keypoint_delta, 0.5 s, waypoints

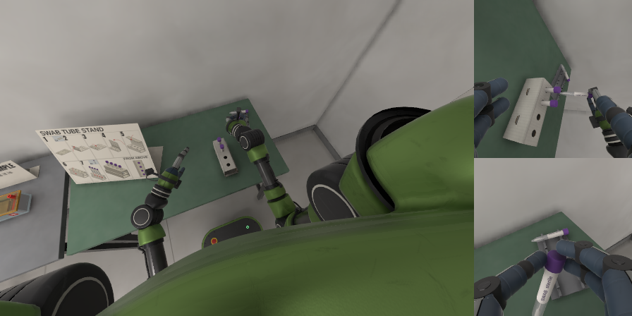R 7 640 547, 9 48 87, 99 1 -11, 12, tips 0 -15 145, 12 12 146, -12 17 147. L -219 606 294, 17 45 88, 42 -84 35, 93, tips 0 56 146, 12 -55 146, -12 -54 147. Base. Camera 832, 0 89 45, 100 0 0

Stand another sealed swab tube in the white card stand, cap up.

R510512404413439501387433523t500505498i500499499m500493498 L501500500501496502497503499t500501500i500500500m500499500 B499499500
